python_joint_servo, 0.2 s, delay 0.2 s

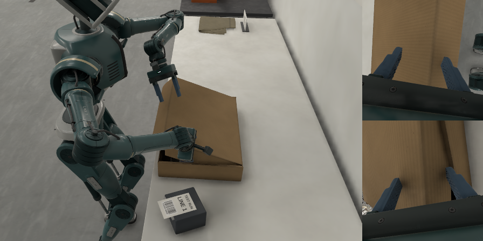R joints 89 70 -110 109 -63 41 -151, 438 -215 937, 17 63 -76, -9 -76 -64, 79. L joints 89 32 -89 137 60 -71 8, 336 -13 1031, 35 -45 -82, -89 11 -44, 71. Torso joints 428. Base. Camera 453 -1174 1811, -5 79 -61, 100 7 1
right.servo_j([1.560, 1.219, -1.911, 1.902, -1.102, 0.723, -2.636])
right.gripper.move(0.079)
left.servo_j([1.552, 0.553, -1.556, 2.397, 1.055, -1.241, 0.132])
left.gripper.move(0.071)
torso.move(0.428)
base.move(0.000, 0.000, 0.000)

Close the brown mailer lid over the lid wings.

right.servo_j([1.560, 1.218, -1.912, 1.902, -1.104, 0.723, -2.635])
left.servo_j([1.486, 0.453, -1.597, 2.387, 0.949, -1.302, 0.305])
